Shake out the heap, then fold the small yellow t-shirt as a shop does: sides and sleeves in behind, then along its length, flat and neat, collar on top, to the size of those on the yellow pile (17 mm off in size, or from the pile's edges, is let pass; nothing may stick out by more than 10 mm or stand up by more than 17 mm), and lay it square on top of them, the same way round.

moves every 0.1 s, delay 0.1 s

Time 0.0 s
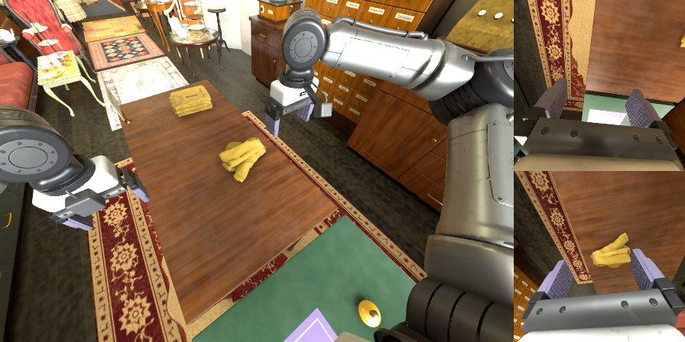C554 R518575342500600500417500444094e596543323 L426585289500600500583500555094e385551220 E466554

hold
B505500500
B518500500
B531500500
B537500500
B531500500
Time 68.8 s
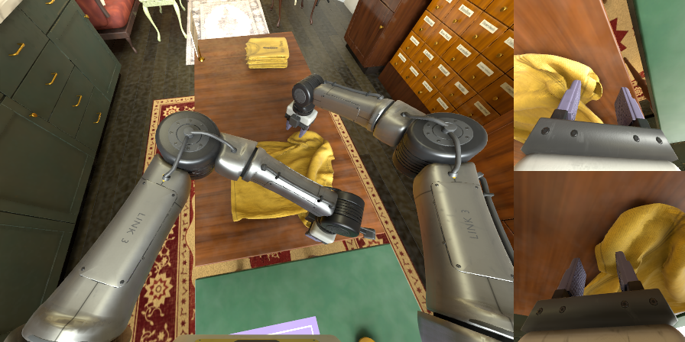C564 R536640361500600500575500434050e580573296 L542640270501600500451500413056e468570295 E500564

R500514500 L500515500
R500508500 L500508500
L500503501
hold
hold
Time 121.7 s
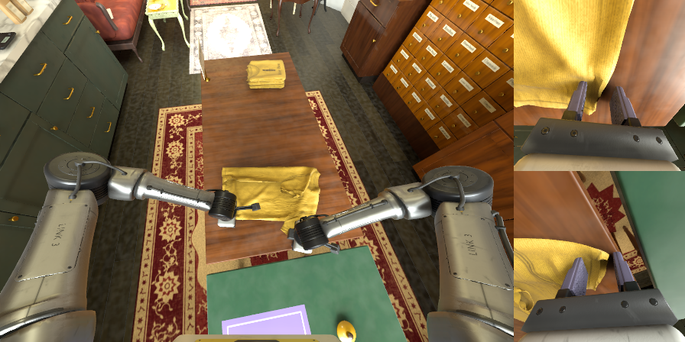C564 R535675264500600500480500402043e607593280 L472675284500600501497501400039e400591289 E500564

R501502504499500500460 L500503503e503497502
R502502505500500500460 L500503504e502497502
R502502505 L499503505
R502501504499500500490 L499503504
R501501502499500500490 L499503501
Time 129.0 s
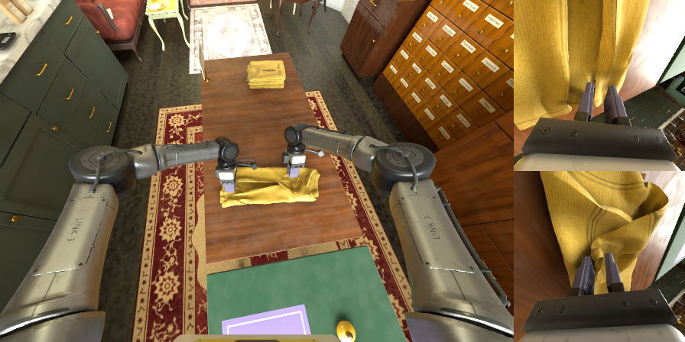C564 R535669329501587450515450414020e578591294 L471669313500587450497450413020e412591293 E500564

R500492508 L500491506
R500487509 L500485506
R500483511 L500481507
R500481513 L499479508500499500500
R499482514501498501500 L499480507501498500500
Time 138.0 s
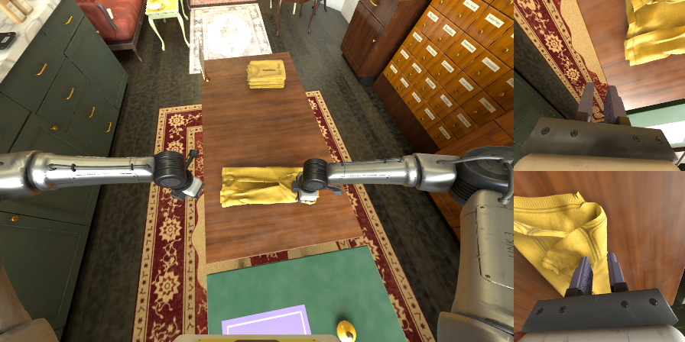C564 R541662302497600495495495400035e611577281 L443645300500600500593500463020e374564274 E500564

R512492505490513506500
R514492505489515507500
R513493504489515507500
R512494504489515507500
R511495505489515506500
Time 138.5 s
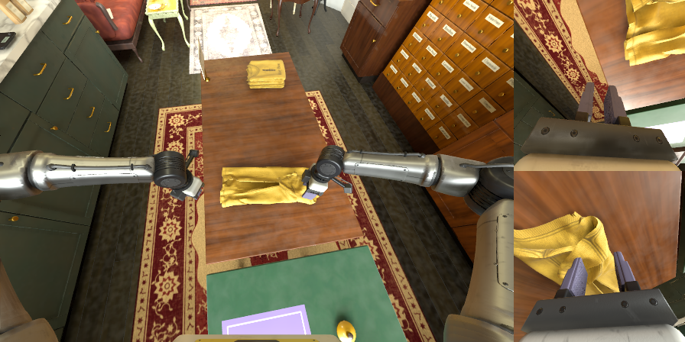C564 R547658305482596480472475407045e618578275 L443645300500600500593500463020e374564274 E500564

R511497505489515506500
R511497505489514507500e508503492
R510498504489514507500
R509498504489515507500
R508499504489515507500
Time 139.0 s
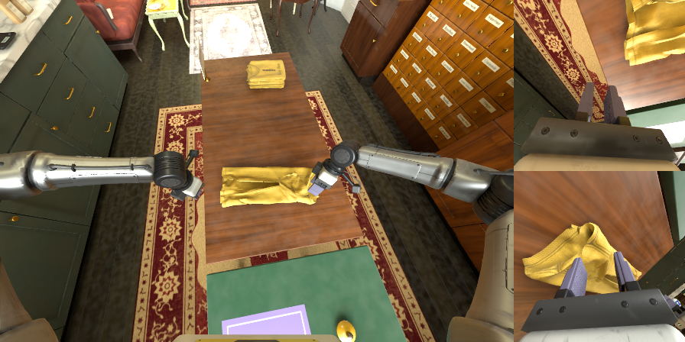C564 R552656307464588468454454424045e622581270 L443645300500600500593500463020e374564274 E500564

R508499504488515507500
R507502504489515506500
R506506504489515506500
R506511504489515507500
R506514504489514507500
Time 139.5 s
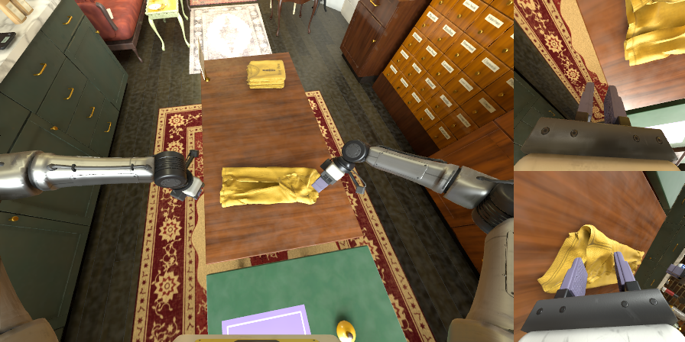C564 R556658309445575464444435449045e624587267 L443645300500600500593500463020e374564274 E500564

R505516503491512506500
R503514502493510504500
R502511501494508503500
R501508501496506502500e498504501
R500504501498503502500
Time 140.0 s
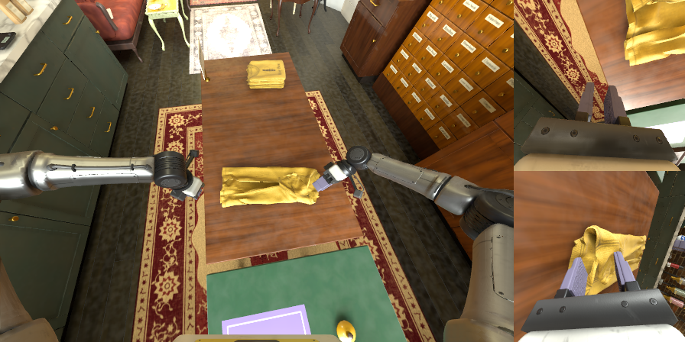C564 R558664310432565465442424470045e624592265 L443645300500600500593500463020e374564274 E500564

R500501501
hold
hold
R497504497
R493507495500500499500
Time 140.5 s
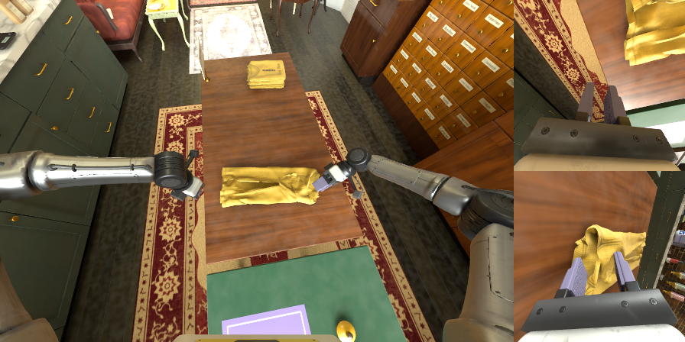C564 R558665310431564466443423472045e623593265 L443646300500600500593500463020e374564274 E500564

R489509492
R487508491
R486506490
R486502491
R486500492
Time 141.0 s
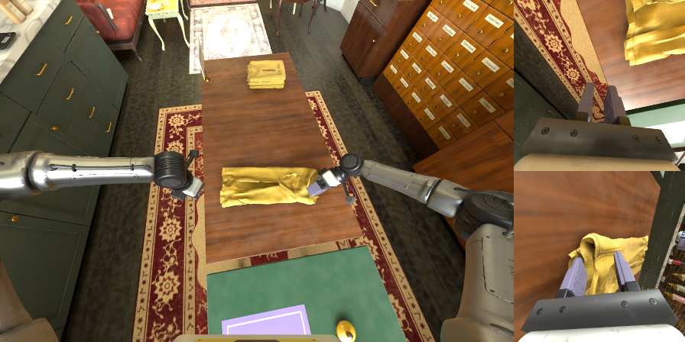C564 R551669306432564466442423472045e623595266 L443645300500600500593500463020e374564274 E500564

R488500494
R493500497500499500500
hold
hold
hold
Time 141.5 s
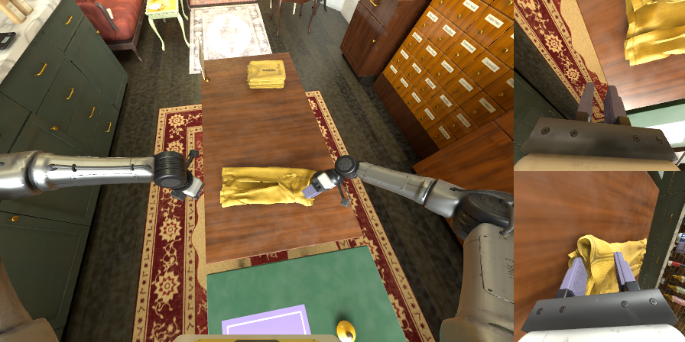C564 R548669305432564465442424471045e622595266 L443645300500600500593500463020e374564274 E500564

hold
R500500500500500500460
R500500500500500500460
R500500500500500500460
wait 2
R500500500500500500464
hold
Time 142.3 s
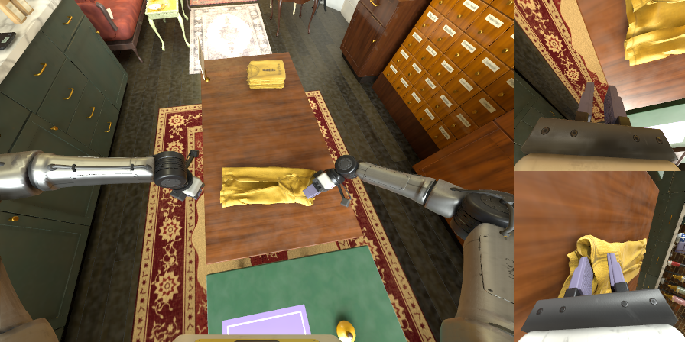C564 R548669305432564465442424471018e622595266 L443645300500600500593500463020e374564274 E500564

hold
hold
hold
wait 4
R502501500500502500500
R504502499500504500500
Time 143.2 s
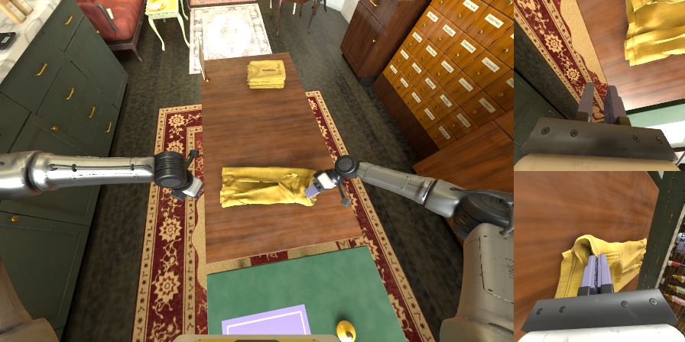C564 R548669305432564465442424471002e622595266 L443645300500600500593500463020e374564274 E500564

R506503499500505500500
R507504499500505500500
R508504499501506500500
R508504499501506500500
R507503499500505500500
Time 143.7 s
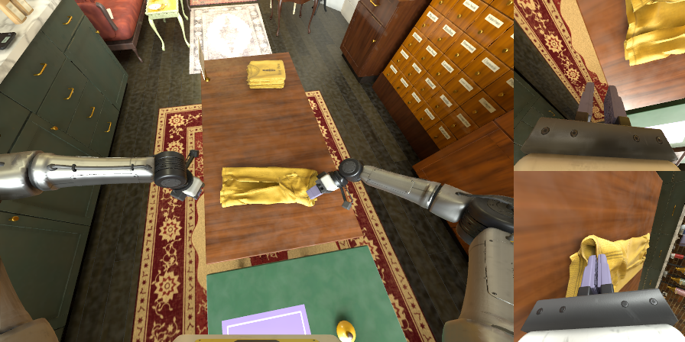C564 R551670304429565472440424476002e626595262 L443645300500600500593500463020e374564274 E500564

R505502500500504500500
R503501500
R502501500500501500500
hold
hold
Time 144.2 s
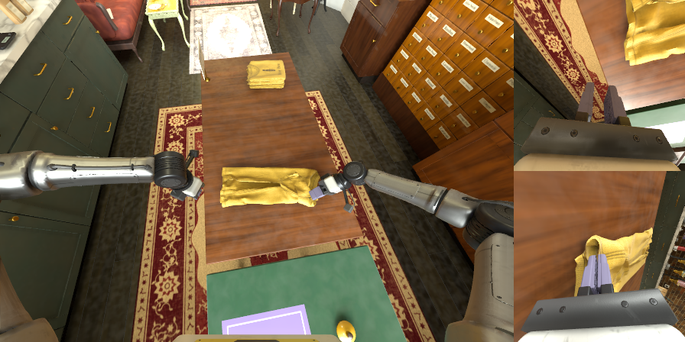C564 R553671304427564476439424479002e627596260 L443645300500600500593500463020e374564274 E500564

hold
L508506500501495500520
L516513501502491500500
L524520501502487500500
L528522501503485500500
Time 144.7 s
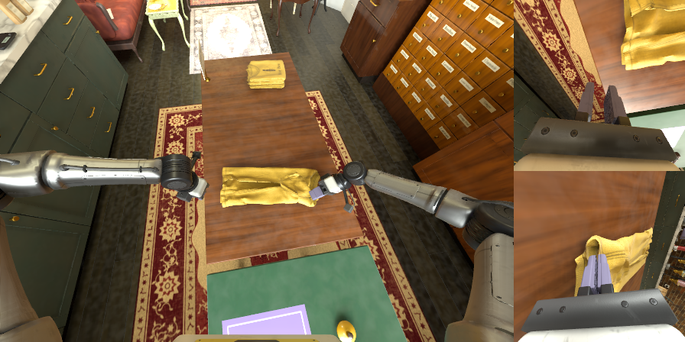C564 R553671304428564476439424479002e627596260 L448650300500600502596500474020e378567278 E500564

L530524501503483499500
L529523500504484499500
L525521500503486500500
L520516500502489500500
L512509501501493499500
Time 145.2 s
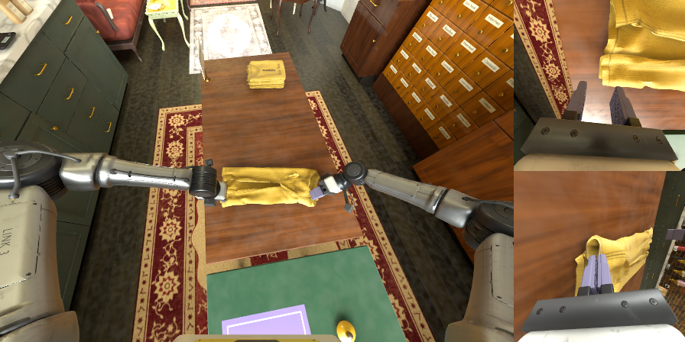C564 R553671304428565476439424479002e627596260 L462661300499600507600501500040e390577287 E500564

hold
hold
hold
R500500500 L500503500e503497502
Re500497502 L500507500e503501501
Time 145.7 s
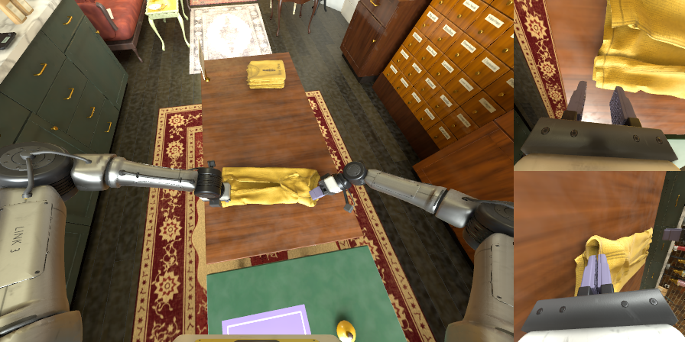C564 R553671304428564476439424479002e627596260 L463662300500600507600500502040e391578287 E500564

L499511501
L499514501
L500517501501500500500
L500518500
L500518500
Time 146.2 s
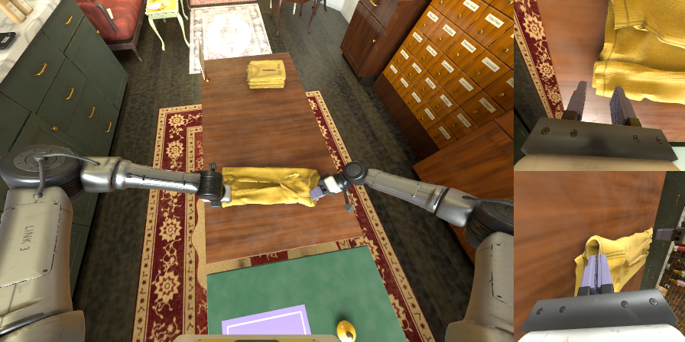C564 R553671304428565476439424479002e627595261 L463669300500600508600500502040e393583287 E500564

L499516501500501500500
L499513500
L499509501
hold
L500502500
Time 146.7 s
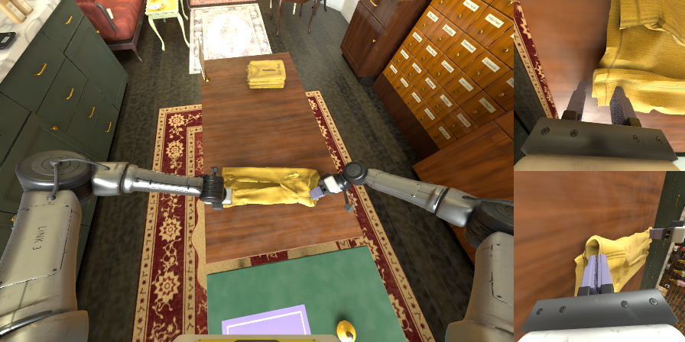C564 R553671304428564476439424479002e627595261 L463675301500600508600500501040e394586287 E500564

hold
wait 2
L502502500500500501460
L504502500
L505502500
L506502500
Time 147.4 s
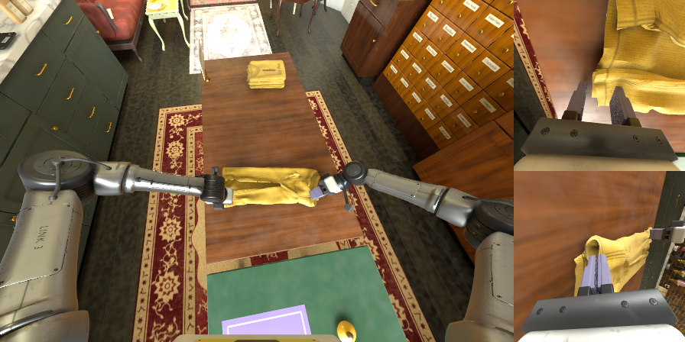C564 R553671304427564476439424479002e627595261 L464675301500600508600500501036e395587287 E500564

L506502499e507499504
L504502499
hold
hold
hold
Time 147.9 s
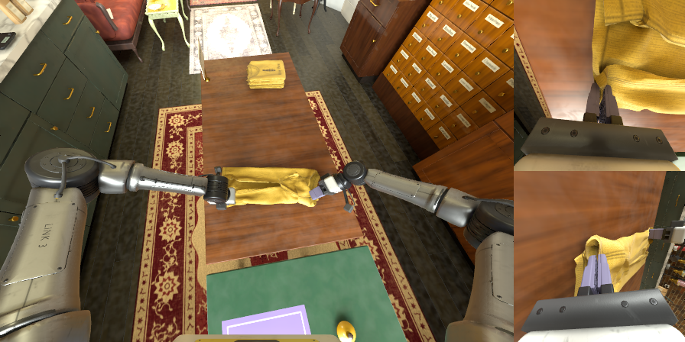C564 R553671304428564476439424479002e627595261 L466675301500600508600500501004e397586289 E500564

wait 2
R501500501
R502500502500499500500
R504499503
R505499504500498500500
R506499505500498500500
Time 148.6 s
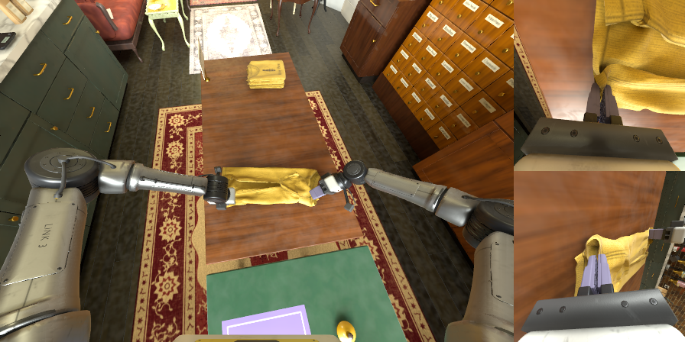C564 R554671305428564475439424479002e626595261 L466675301500600508600500501004e397586289 E500564

R505499506500498500500
R505499505500498500500
R505500505500498500500
R505500505500498500500
R505500505
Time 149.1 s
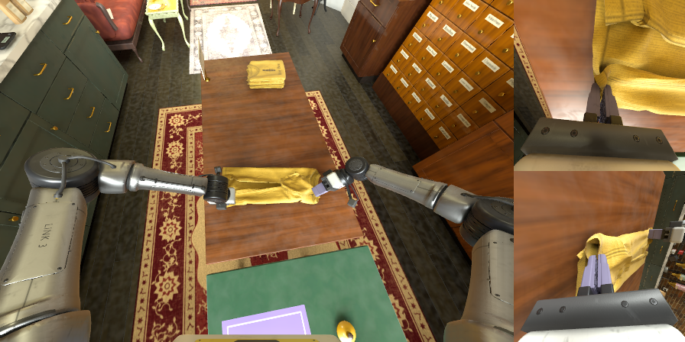C564 R557671308429564472440423476002e625595263 L466675301500600508600500501004e397586289 E500564

R505499504500499499500
R504499503500499499500
R502500501500499500500
hold
hold
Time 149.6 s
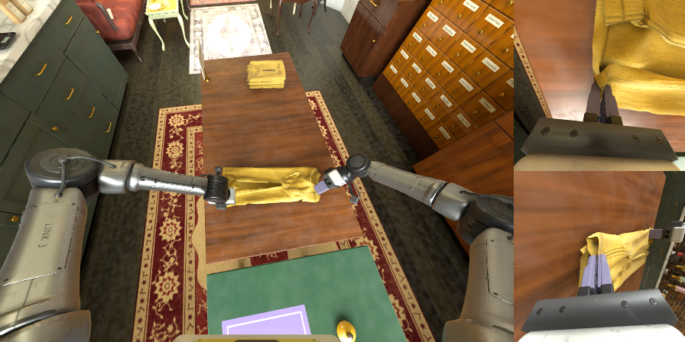C564 R559670309429564471441423475002e624595263 L466675301500600508600500501004e397586289 E500564

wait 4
R500500500500500500518 L500501500
L500499500
R500499500 L500498500
R501498500 L500497500
R502498501
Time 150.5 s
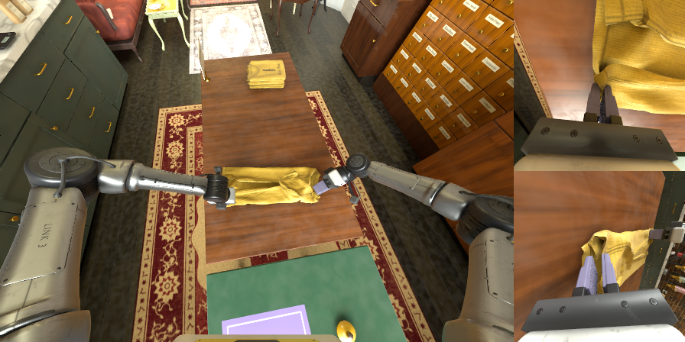C564 R559670309429564471441423475020e625595263 L466674301500600508600500501004e397586289 E500564

R504498502
R507499504
R509499505
R511498506
R512497506
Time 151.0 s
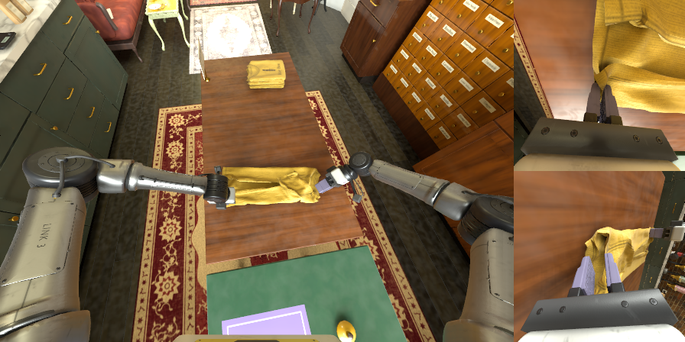C564 R562669311429564471441423475020e625595263 L466674301500600508600500501004e396586289 E500564

R510494505
R506489503e503491500
R505484502
R506480503
R506479503500499500500
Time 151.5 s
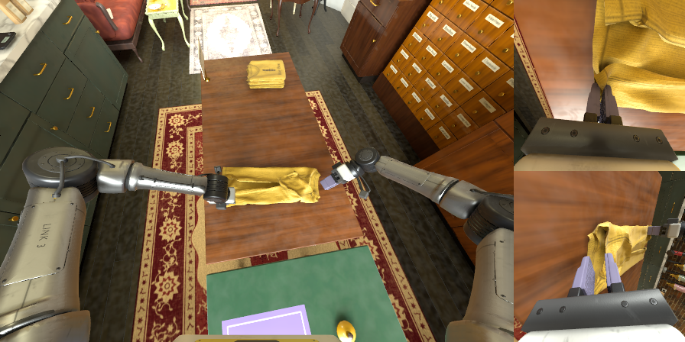C564 R566664313429564471441423475020e627591262 L466674301500600508600500501004e397586289 E500564

R504479503501498500500
R501481503503494501500
R498482503505490501500
R496483503506486502500
R493483503507484502500
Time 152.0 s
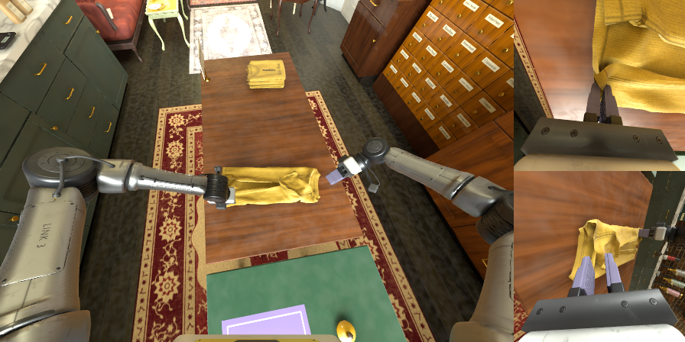C564 R567654315432565467444424466020e627587263 L466674301500600508600500501004e396585289 E500564

R490482504507483502500e492491511
R487481504508483502500e491490513
R486483504508482503500e489492514 L499500500
R483485504508482503500
R481486504508482503500
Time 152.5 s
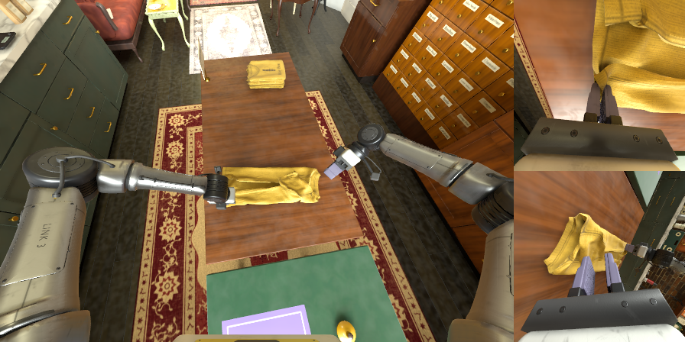C564 R561645317441568456462429441020e622583269 L466674301500600508600500501004e396585289 E500564

R480487504508482502500 L500500500
R479487504508482502500
R477488504508482503500
R476489504508482503500
R476491504508482503500e481493516
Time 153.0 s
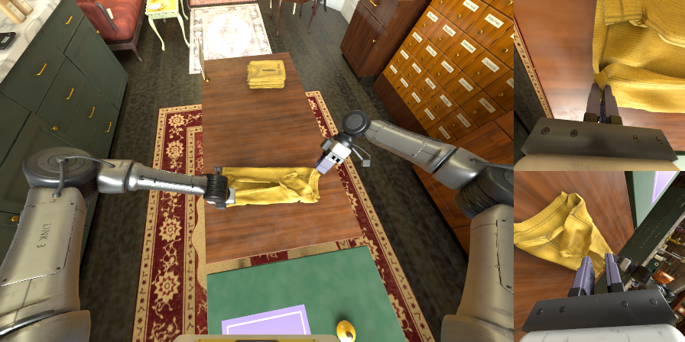C564 R551638319453572449487438423020e614582277 L466674301500600508600500501004e396586289 E500564

R476491505509482502500
R476492505509483502500
R476492505508483502500
R476493504508482503500
R477492505508482503500
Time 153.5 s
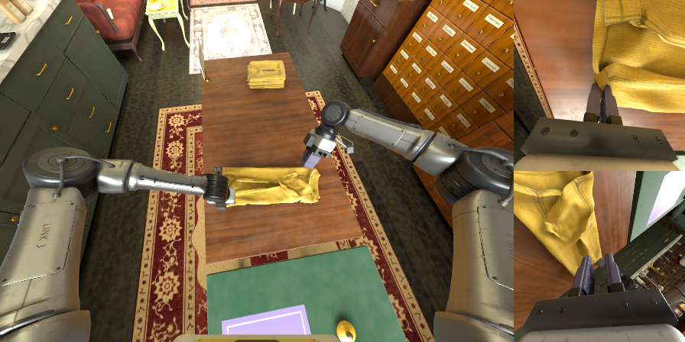C564 R538634321466578448516450415020e604579285 L466674301500600508600500501004e396586289 E500564

R478493505508482503500
R479493506508482502500
R479494506508482502500e477492512
R479493505508482502500
R478494505509482503500
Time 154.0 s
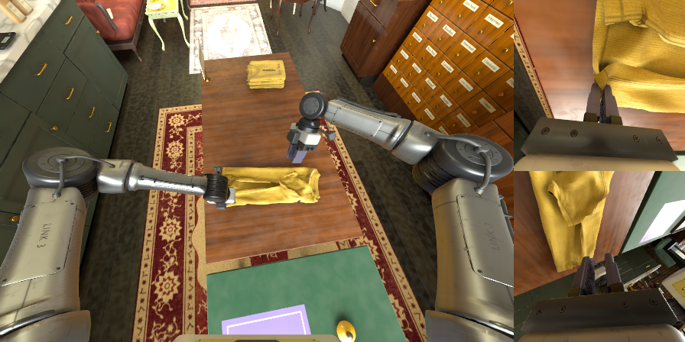C564 R527631324479584450545463419020e593576291 L466674301500600508600500501004e397586289 E500564

R478494506509483503500
R478494506508483503500
R477494506508482502500
R477494506508482502500
R476494506509482503500e479491506
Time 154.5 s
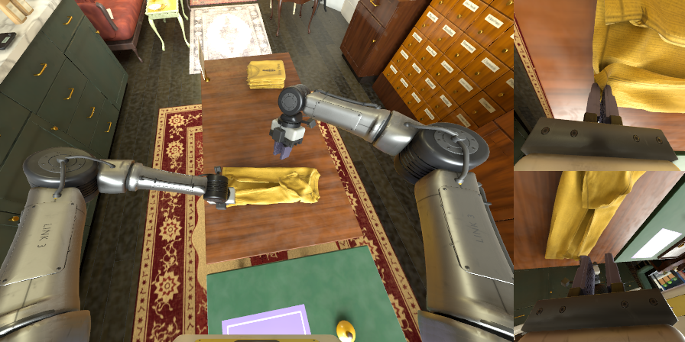C564 R517628327489590458568476431020e584575294 L466674301500600508600500501004e396586289 E500564

R477495506509482503500
R476495506508482502500
R475496506508483502500
R474496506508483503500
R475496506508482503500
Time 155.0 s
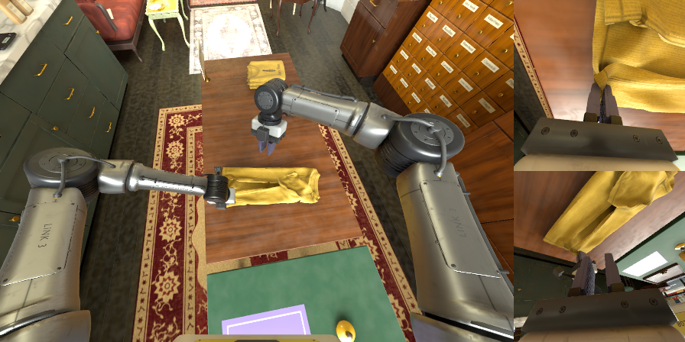C564 R503625330497595470589489456020e570572298 L466674301500600508600500501004e397586289 E500564

R476496506508483502500
R477497506508484502500
R479498506507486502500e483495502
R481498505506487502500e483494501
R483499504506488502500
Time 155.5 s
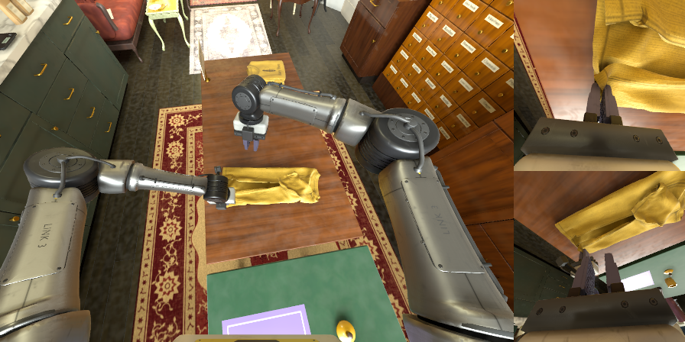C564 R492623334500599483598497482020e560569299 L466674301500600508600500501004e396586289 E500564

R484499503505490502500
R487499503504492501500
R489499503503493501500
R491500502503494501500
R493500501502495501500
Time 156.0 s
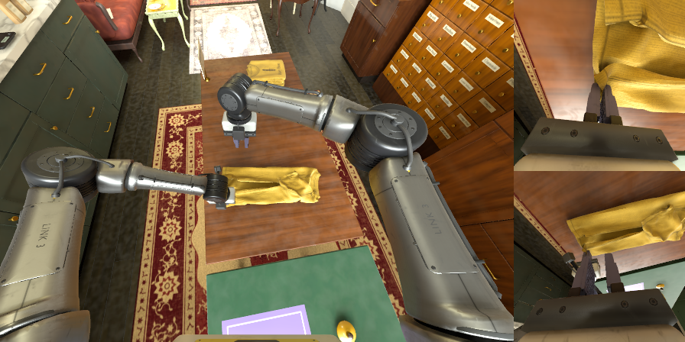C564 R485622335500600490600500498020e555568299 L466673301500600508600500501004e396585289 E500564

R496500501
hold
hold
hold
R500501500
R500503500
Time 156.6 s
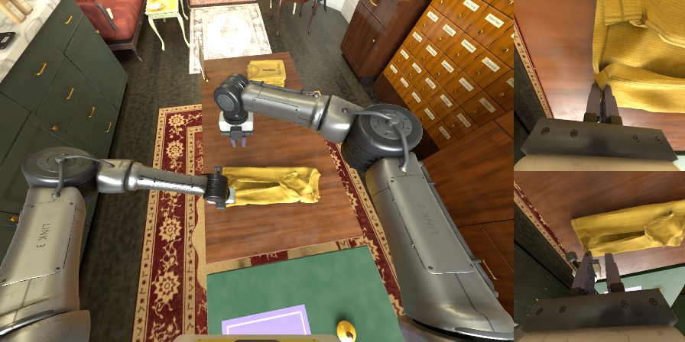C564 R483622336500600492600500502020e554569299 L466673301500600508600500501004e396585289 E500564

R500506500e501504500 Le499501500
R500509499e501508500 L500499500e498503500
R500511499e501512500 Le497504500
R500513500e501514500 Le497505500
R500516501e500516500 Le496505500
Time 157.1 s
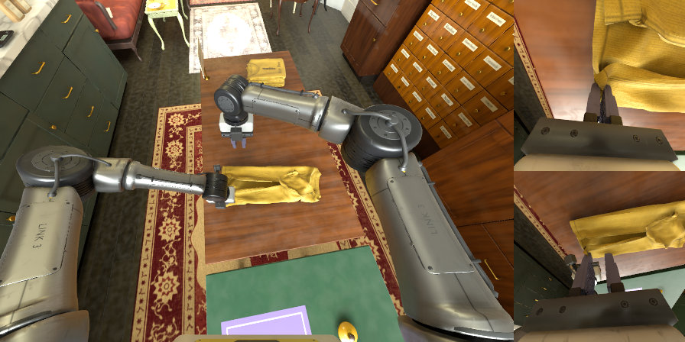C564 R483623335500600492600500501020e554570299 L466670301500600508600500501004e395583289 E500564

R500519500e500518500 Le496507500
R500520500e501520500 Le496507500
R500521500e501521500 Le495508499
R500522500e501522500 Le496508499
R500523500e500523500 Le496508499
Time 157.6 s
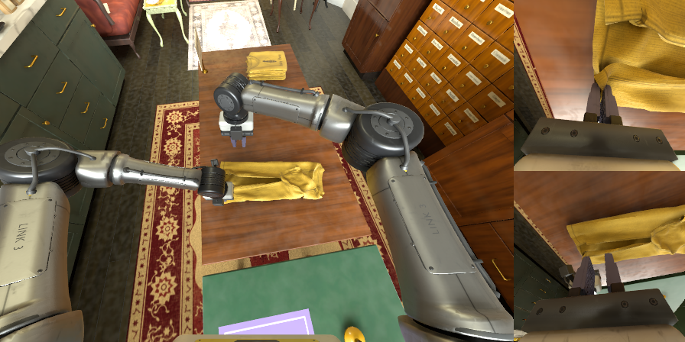C564 R483623336500600492600500501020e554569299 L466659301500600508600500501004e393577288 E500564

R500523500e501523500 Le496508499
R500522500e501522500 Le496508499
R500520500e501521500 Le496508499
R500519500e500520500 Le497507498
R500518500e500518500 L500501500e498507498
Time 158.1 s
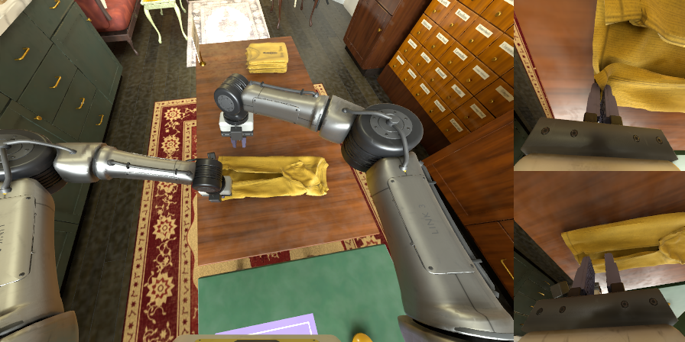C564 R483623336500600492600500501020e554570299 L466648301500600508600500501004e391570287 E500564

R500516500e499516501 Le497508498
R500513500e500513500 Le499505499
R500511500e500511500 Le498503499
R500509500e500509501 Le499504499
R500505500 L500501500
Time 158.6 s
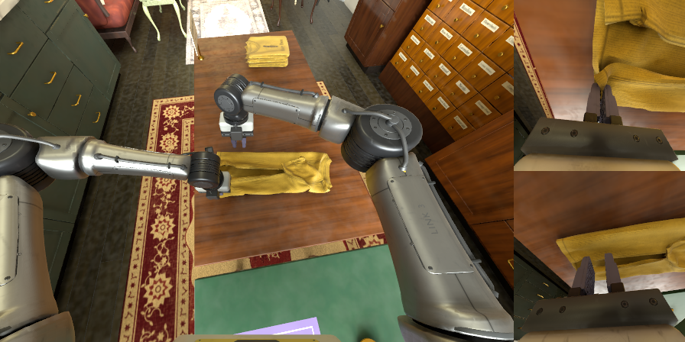C564 R483623336500600491600500501020e554569299 L466641301500600508600500501004e390565287 E500564

hold
hold
hold
hold
R492503499501500500520
